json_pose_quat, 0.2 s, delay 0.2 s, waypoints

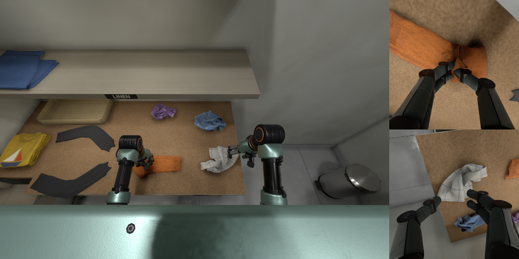R 381 -201 972, 9 17 -98, 9 98 18, 49, tips 0 -34 146, 12 32 146, -12 32 146. L 382 252 858, 0 0 -100, -47 88 0, 0, tips 0 9 146, 12 -2 148, -12 -5 147. Base. Head 0 58. Camera 121 0 1618, 53 0 -85, 0 -100 0
{"right": {"position": [0.381, -0.201, 0.972], "rotation": [0.038, 0.051, 0.994, 0.089], "gripper": 0.049, "thumb": [0.000, -0.034, 0.146], "index": [0.012, 0.032, 0.146], "middle": [-0.012, 0.032, 0.146]}, "left": {"position": [0.382, 0.252, 0.858], "rotation": [0.001, -0.241, 0.970, -0.002], "gripper": 0.000, "thumb": [0.000, 0.009, 0.146], "index": [0.012, -0.002, 0.148], "middle": [-0.012, -0.005, 0.147]}, "base": [0.000, 0.000, 0.000], "head": [0.001, 1.012]}

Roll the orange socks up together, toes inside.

{"right": {"position": [0.381, -0.200, 0.972], "middle": [-0.012, 0.033, 0.146]}, "left": {"position": [0.379, 0.258, 0.862], "thumb": [0.000, -0.018, 0.131], "index": [0.012, 0.019, 0.135], "middle": [-0.012, 0.015, 0.136]}, "head": [0.000, 1.011]}
